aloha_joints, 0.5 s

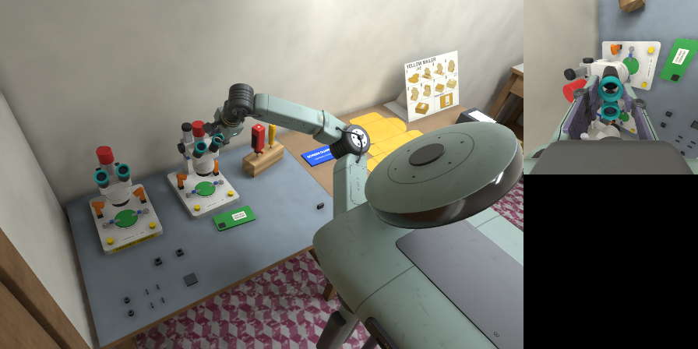R joints 41 112 -63 99 -90 96 -32, 769 114 323, 51 4 -86, -86 -5 -51, 37. Torso joints 621. Base. Camera -62 492 1036, 60 -40 -69, -51 -86 6
[0.717, 1.958, -1.100, 1.728, -1.568, 1.670, -0.552, 0.30, 0.621, 0.000, 0.000, 0.000]

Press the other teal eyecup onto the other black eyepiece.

[0.717, 1.949, -1.112, 1.731, -1.577, 1.659, -0.555, 0.00, 0.621, 0.000, 0.000, 0.000]
